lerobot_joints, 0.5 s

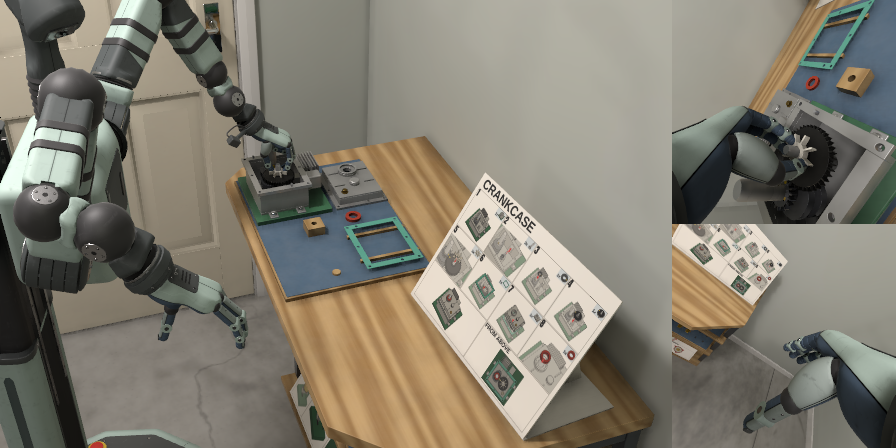R joints 165 0 -87 104 -77 -36 -17, 316 -464 405, 0 0 -100, 100 0 0, 81, tips 13 -10 103, 18 89 104, 3 90 105, -11 90 102. L joints 159 37 -32 127 -10 15 -47, 412 406 110, 3 3 -100, -100 -5 -3, 16, tips 14 -22 105, 19 -52 105, 5 -50 106, -8 -36 47. Torso joints 734. Base. Camera 442 -1319 1190, 5 81 -58, 100 -6 0
{"right_j1.pos": 165.2, "right_j2.pos": 0.1, "right_j3.pos": -87.4, "right_j4.pos": 104.0, "right_j5.pos": -76.8, "right_j6.pos": -36.3, "right_j7.pos": -17.5, "right_grip.pos": 100, "right_thumb_x.pos": 12.5, "right_thumb_y.pos": -10.3, "right_thumb_z.pos": 103.3, "right_index_x.pos": 17.8, "right_index_y.pos": 89.0, "right_index_z.pos": 104.3, "right_middle_x.pos": 3.3, "right_middle_y.pos": 89.6, "right_middle_z.pos": 105.3, "right_ring_x.pos": -10.6, "right_ring_y.pos": 89.9, "right_ring_z.pos": 102.2, "left_j1.pos": 158.5, "left_j2.pos": 37.1, "left_j3.pos": -32.0, "left_j4.pos": 127.0, "left_j5.pos": -10.0, "left_j6.pos": 15.0, "left_j7.pos": -47.3, "left_grip.pos": 20, "left_thumb_x.pos": 14.1, "left_thumb_y.pos": -22.1, "left_thumb_z.pos": 104.5, "left_index_x.pos": 19.5, "left_index_y.pos": -51.9, "left_index_z.pos": 105.2, "left_middle_x.pos": 5.2, "left_middle_y.pos": -49.6, "left_middle_z.pos": 105.8, "left_ring_x.pos": -8.5, "left_ring_y.pos": -35.7, "left_ring_z.pos": 47.1, "t1.pos": 734.2, "forward.pos": 0.0, "left.pos": 0.0, "turn_left.pos": 0.0}

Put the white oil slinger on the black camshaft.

{"right_j1.pos": 165.2, "right_j2.pos": 0.1, "right_j3.pos": -87.4, "right_j4.pos": 104.0, "right_j5.pos": -76.8, "right_j6.pos": -36.3, "right_j7.pos": -17.4, "right_grip.pos": 100, "right_thumb_x.pos": 12.5, "right_thumb_y.pos": -10.3, "right_thumb_z.pos": 103.3, "right_index_x.pos": 17.8, "right_index_y.pos": 89.0, "right_index_z.pos": 104.3, "right_middle_x.pos": 3.3, "right_middle_y.pos": 89.6, "right_middle_z.pos": 105.3, "right_ring_x.pos": -10.6, "right_ring_y.pos": 89.9, "right_ring_z.pos": 102.2, "left_j1.pos": 158.4, "left_j2.pos": 37.2, "left_j3.pos": -31.9, "left_j4.pos": 127.1, "left_j5.pos": -10.0, "left_j6.pos": 15.1, "left_j7.pos": -47.3, "left_grip.pos": 23, "left_thumb_x.pos": 14.1, "left_thumb_y.pos": -21.1, "left_thumb_z.pos": 104.5, "left_index_x.pos": 19.6, "left_index_y.pos": -53.0, "left_index_z.pos": 105.3, "left_middle_x.pos": 5.3, "left_middle_y.pos": -50.6, "left_middle_z.pos": 105.8, "left_ring_x.pos": -8.5, "left_ring_y.pos": -35.8, "left_ring_z.pos": 47.0, "t1.pos": 734.1, "forward.pos": 0.0, "left.pos": 0.0, "turn_left.pos": 0.0}
